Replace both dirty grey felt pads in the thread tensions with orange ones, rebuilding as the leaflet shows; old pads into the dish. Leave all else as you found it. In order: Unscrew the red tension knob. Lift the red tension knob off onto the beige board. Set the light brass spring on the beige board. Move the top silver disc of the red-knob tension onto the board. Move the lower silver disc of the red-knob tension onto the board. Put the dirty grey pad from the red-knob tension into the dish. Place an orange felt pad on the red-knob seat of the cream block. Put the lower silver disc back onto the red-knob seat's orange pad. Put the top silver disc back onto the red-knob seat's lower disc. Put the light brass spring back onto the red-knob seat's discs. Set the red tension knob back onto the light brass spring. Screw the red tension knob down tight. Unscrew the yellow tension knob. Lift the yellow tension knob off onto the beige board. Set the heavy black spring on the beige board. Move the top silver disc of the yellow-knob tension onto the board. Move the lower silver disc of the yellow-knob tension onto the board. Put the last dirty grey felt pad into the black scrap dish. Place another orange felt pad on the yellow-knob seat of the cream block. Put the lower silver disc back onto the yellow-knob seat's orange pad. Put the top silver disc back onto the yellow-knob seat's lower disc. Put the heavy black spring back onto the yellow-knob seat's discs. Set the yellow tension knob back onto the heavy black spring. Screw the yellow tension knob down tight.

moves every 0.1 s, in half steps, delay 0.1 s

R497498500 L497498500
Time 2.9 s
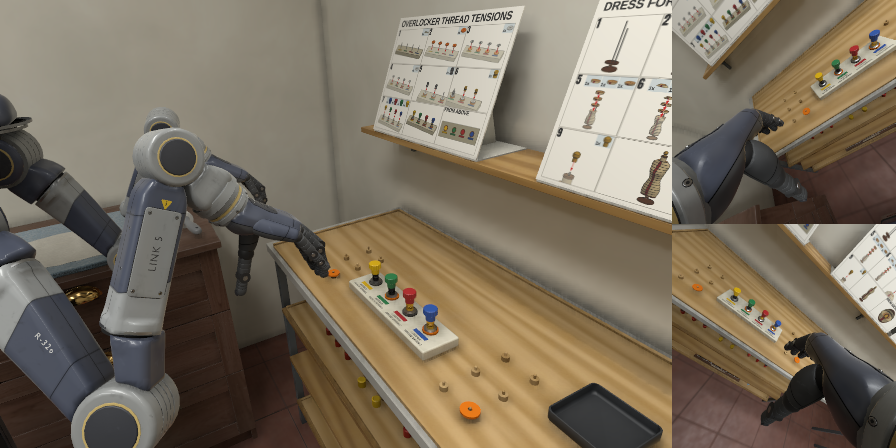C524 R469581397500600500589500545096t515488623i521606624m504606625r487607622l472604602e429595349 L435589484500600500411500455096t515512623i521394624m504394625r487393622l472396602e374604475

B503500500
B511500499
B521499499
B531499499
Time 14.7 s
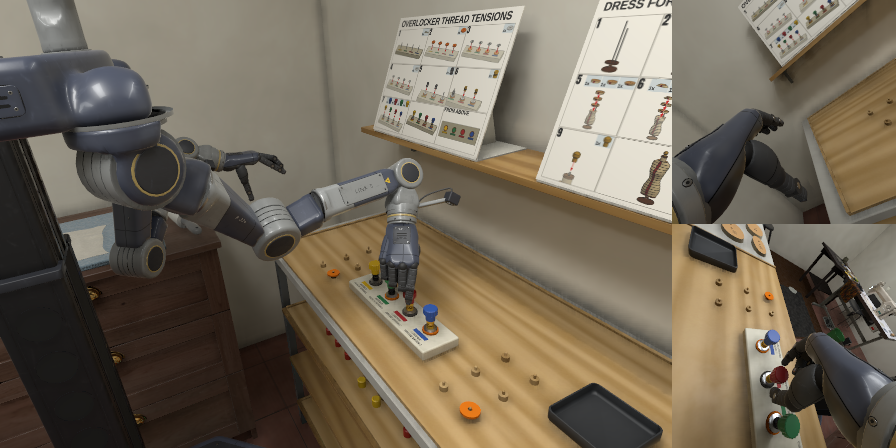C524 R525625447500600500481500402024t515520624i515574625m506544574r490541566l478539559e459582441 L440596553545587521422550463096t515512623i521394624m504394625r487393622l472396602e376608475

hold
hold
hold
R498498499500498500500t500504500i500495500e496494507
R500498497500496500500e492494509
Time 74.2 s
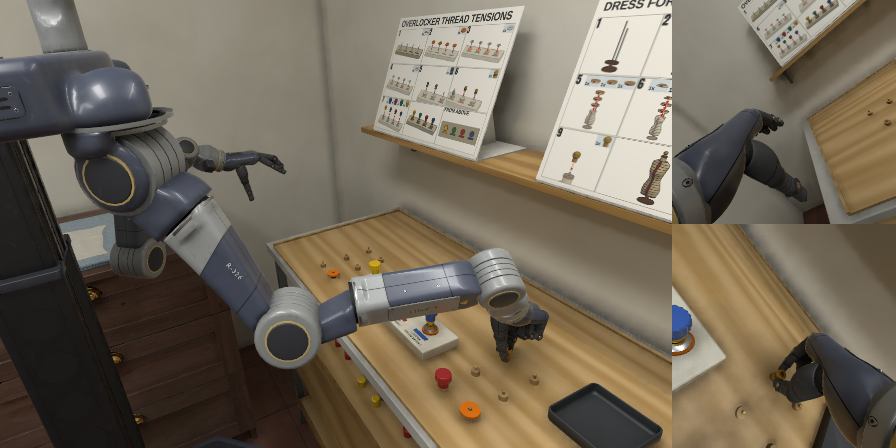C524 R563637413500600500568500573002t516535624i516560625m506545563r490543556l478542551e472595385 L440596553545587521422550463096t515512623i521394624m504394625r487393622l472396602e376608475

hold
hold
Rt501511496i501491497
Rt500499501i499505502m500500502
Rt500482503i499523503r500499502l500499501
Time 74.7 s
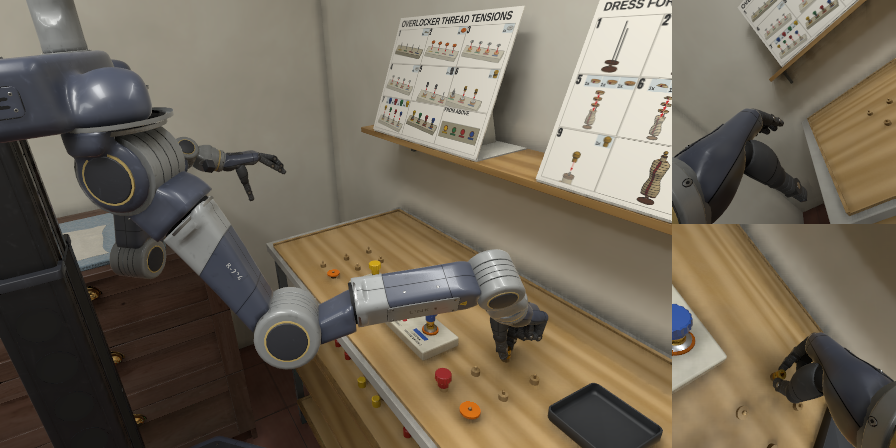C524 R563637413500600500568500573003t516535624i516560625m506545563r490543556l478542551e472595385 L440596553545587521422550463096t515512623i521394624m504394625r487393622l472396602e376608475

Rt499464502i499535501m500500506r500498506l501499503
Rt500460499i499532499m500499506r500498508l500499505
Rt500471496i501525495m500500506l501499505
Rt500483496m500500506r500499505l500499503
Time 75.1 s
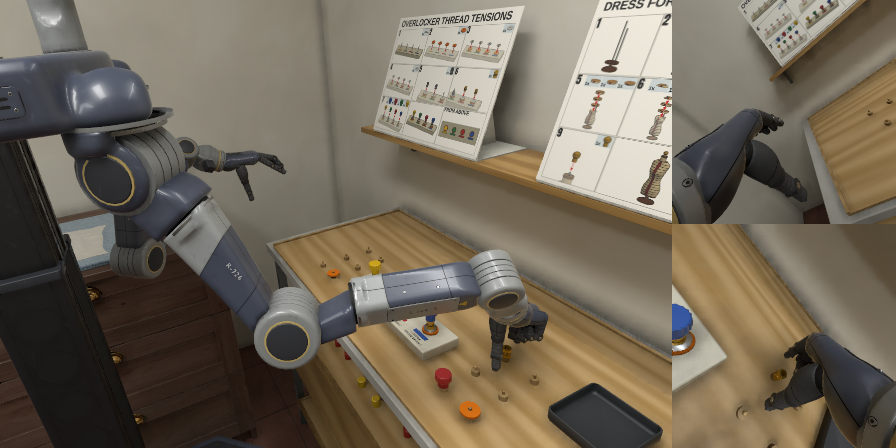C524 R563637413500600500568500573056t515499626i514595627m506544569r490541563l478540554e472595385 L440596553545587521422550463096t515512623i521394624m504394625r487393622l472396602e376608475

Rm500499505r500500502
Rr500500502l500500502
hold
hold
R498490499t500505501i500496500l501499502
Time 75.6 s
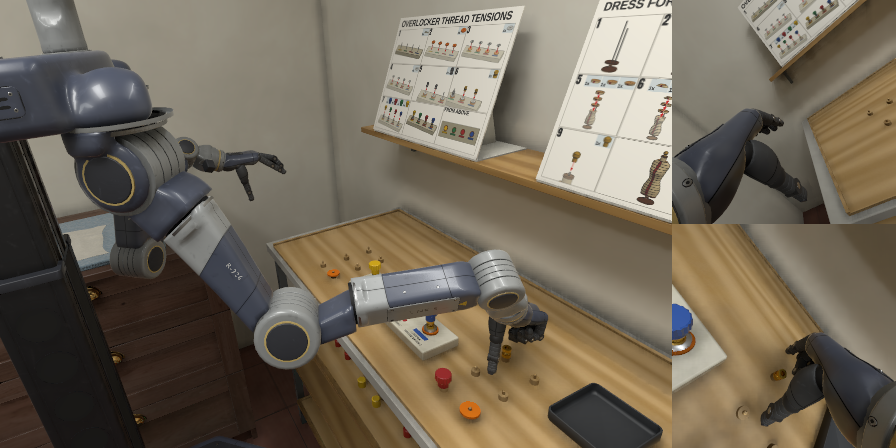C524 R563637413500600500568500573070t515488623i515601625m506543575r490540566l478540558e472595385 L440596553545587521422550463096t515512623i521394624m504394625r487393622l472396602e376608475

R496482502503498500500t500512501i500489500
R481472516504498501500t500515501
R464464530502496501500t500513498
R447460544502494501500t500511492i500493489
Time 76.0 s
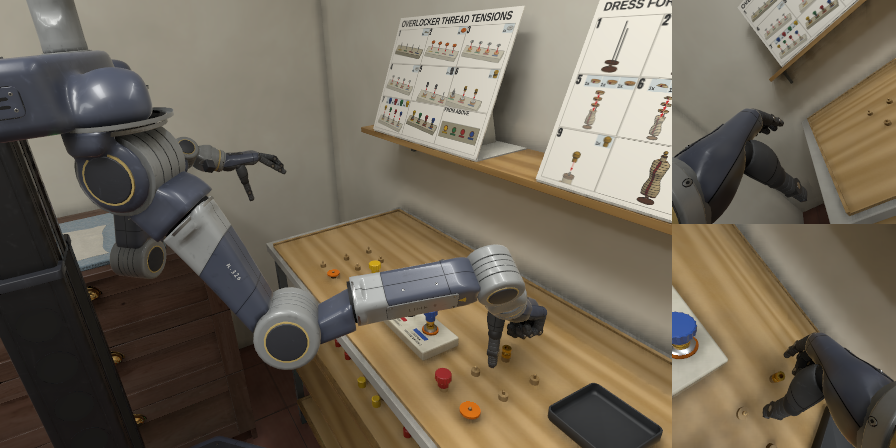C524 R561633416499600502567499574051t515501624i515590626m506543575r490540567l479539560e470596385 L440596553545587521422550463096t515512623i521394624m504394625r487393622l472396602e376608475

R437456554502494501500t501513483i501489482
R433456559503494503500i501490484
R432460558503494503500t501511489i501491491
R432474558502494501500t499504498i499501500
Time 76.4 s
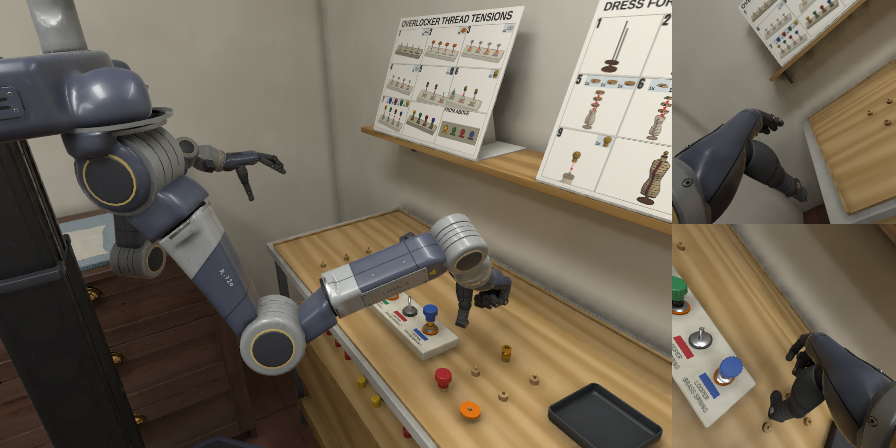C524 R549625426499600503564499577031t517514610i516578610m506543575r490540567l479539560e465600387 L440596553545587521422550463096t515512623i521394624m504394625r487393622l472396602e376608475

R429488561502494501500t500504499i500497499m500500498r500500498l500501499
R428500562503492503500t500503500i500495500m500501500r500500499l500501500
R432510558503492503500i501498499
R447516544503494503500t501503500i501495500m500500501l500500501
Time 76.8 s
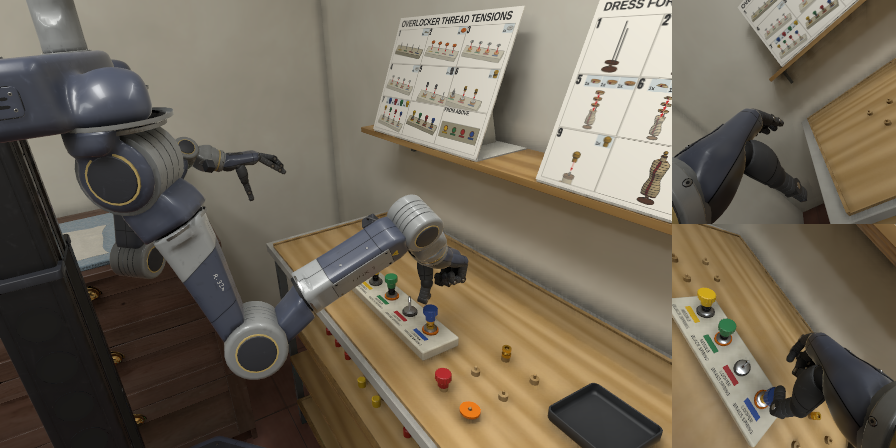C524 R533621439498600504560498580024t516520607i516574608m507543573r490540565l479539559e457604390 L440596553545587521422550463096t515512623i521394624m504394625r487393622l472396602e376608475

R465518528503494503500
R481514516i500497500
R492508506502498501500t500502500
R496504502t499501499i500498499m500500499l500500499
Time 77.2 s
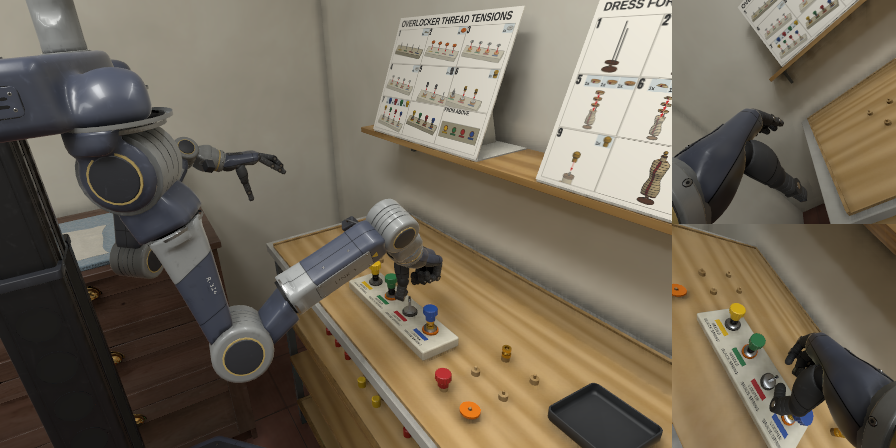C524 R525625447496600505557498582019t517523607i517570608m507543574r490540566l479539560e451606391 L440596553545587521422550463096t515512623i521394624m504394625r487393622l472396602e376608475

R498502499502500501500t500501500i500500499m499500500l500499500
Ri500501500
R498498499i500501501
hold
